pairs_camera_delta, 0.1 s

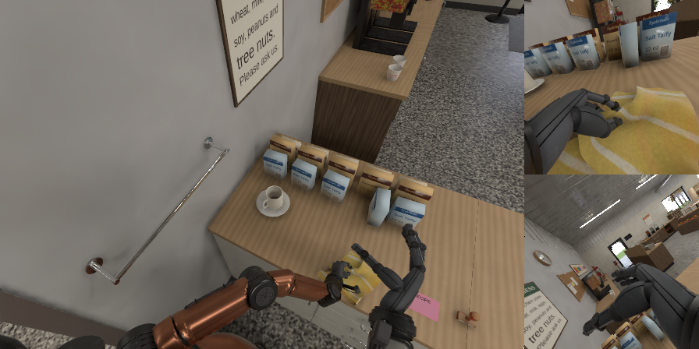R 213 114 464, -29 -77 56, 95 -32 5, 81, tips 13 -10 103, 18 89 104, 3 90 105, -11 90 102. L 357 404 1093, 65 42 64, 2 83 -56, 0, tips 14 -37 102, 25 -49 105, 0 -48 104, -8 -37 46. Camera 1147, -6 -62 -78

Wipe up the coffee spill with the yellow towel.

R: position x=+0 y=+0 z=+0 | L: position x=-4 y=-18 z=-17 thumb thumb_x=+3 thumb_y=-29 thumb_z=-18 index index_x=-8 index_y=+16 index_z=-8 middle middle_x=+4 middle_y=+14 middle_z=-8 ring ring_x=+0 ring_y=+0 ring_z=+0
